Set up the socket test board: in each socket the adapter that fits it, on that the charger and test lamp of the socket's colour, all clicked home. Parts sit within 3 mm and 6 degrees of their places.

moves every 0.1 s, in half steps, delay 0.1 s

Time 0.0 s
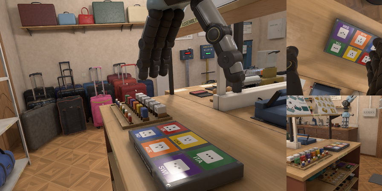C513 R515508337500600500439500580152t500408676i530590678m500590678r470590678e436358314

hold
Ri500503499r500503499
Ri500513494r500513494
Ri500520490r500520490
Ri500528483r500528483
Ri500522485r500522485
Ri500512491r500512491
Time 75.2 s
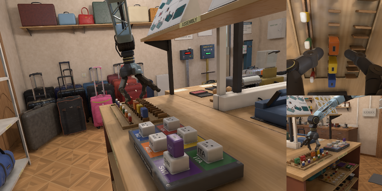C513 R480552484506600501595493531045t500464676i530624657m500533678r470625657e466419387

hold
R500502500
hold
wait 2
R500510500t500501500m500499500
R500522500500502500500t500505500m500496500
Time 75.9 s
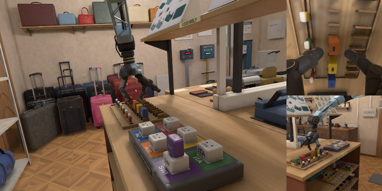C513 R481552484506600502595493531045t500464676i530624657m500533678r470625657e466420387

R500534500
R502538501m500496500
R500534500t500504500m500496500
R500524500t500504500m500496500
R500512500t500504500m500496500
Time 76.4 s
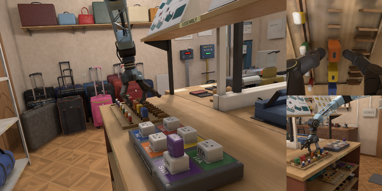C513 R481560484506600501595494530035t500469676i530624657m500528678r470625657e465425389

Rt500504500m500496500
Rt500504500m500496500
R500498500t500504500m500496500
R500488500t500504500m500496500
R500472500t500499500m500501500e503488490
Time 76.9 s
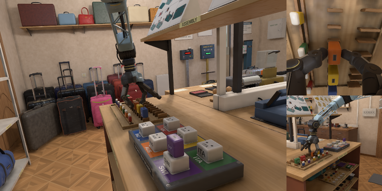C513 R481562484506600501595493530025t500475676i530624657m500523678r470625657e465426389

R499444497t500514495i500497502m500478491r500498502
R502422487t500528487i500493506m500457477r500494505
R509416464t500539479i500492506m500446463r500492506
R512426435t500538479i500492506r500492506
R518448411t500538479i500492506m500447464r500492506e501454409
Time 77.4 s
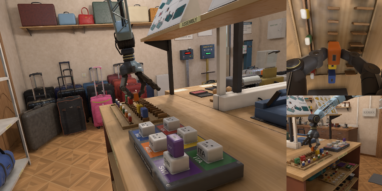C513 R481547481507600502595493530019t500477675i530619662m500519677r470619662e466415383

R520468396i500492505r500492505e497472403
R521488390i500492505r500492505e493476403
R523496391i500492505r500492505e489476410
R521502390i500492505r500492505e486484408
R521500390i500492504r500492505
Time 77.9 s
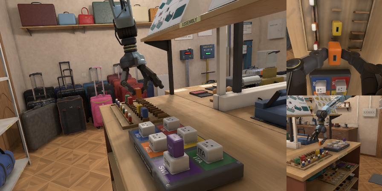C513 R486539455507600502595493530018t500478674i530607670m500519677r470608669e465406359

R521500390499500502500i500492504r500492504
R521500390i500493504r500493503
R521500390e473488415
R521498390r500497502e470490416
R521498390e468484421
